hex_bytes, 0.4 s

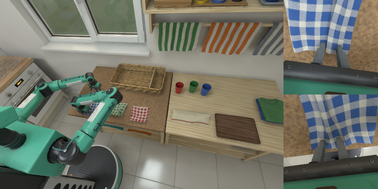R -618 1024 569, 0 100 0, 98 0 -21, 27. L -566 1024 828, 1 100 0, -98 1 21, 28. Base. Camera 1038, -9 80 59, 99 11 0

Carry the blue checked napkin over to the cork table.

8047AB8007F080C7FEA088028577FE8008008009FB800800800
